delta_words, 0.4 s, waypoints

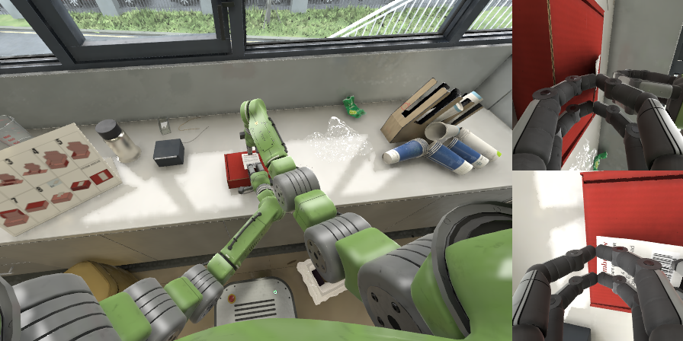R -15 690 580, -3 98 20, 17 21 -96, 0, tips 18 -8 143, 18 5 144, -18 6 143, -18 -7 143. L -12 699 484, -26 34 90, -10 -94 33, 0, tips 19 2 145, 18 -7 145, -18 -10 145, -18 0 144. Base. Head -7 56. Camera 812, 0 83 56, 100 0 0

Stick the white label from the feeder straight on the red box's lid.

R left 14 down 36 near 5 tipleft 1t500521489i500472480m500472481r500527482 L right 0t500468475i500545457m500534479r500466474 B500500500
